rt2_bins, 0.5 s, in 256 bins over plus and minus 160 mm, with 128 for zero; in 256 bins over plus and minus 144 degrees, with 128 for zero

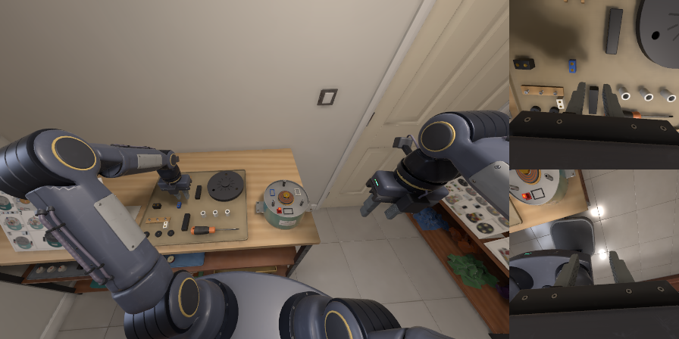R 282 -263 1223, 0 0 -100, 0 -100 0, 48. L 432 368 964, 0 0 -100, 14 -99 0, 27. Base. Camera 50 9 1592, 67 7 -74, 11 -99 0

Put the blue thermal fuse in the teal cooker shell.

0 128 128 128 128 128 128 145 130 161 85 128 128 128 193 128 128 128
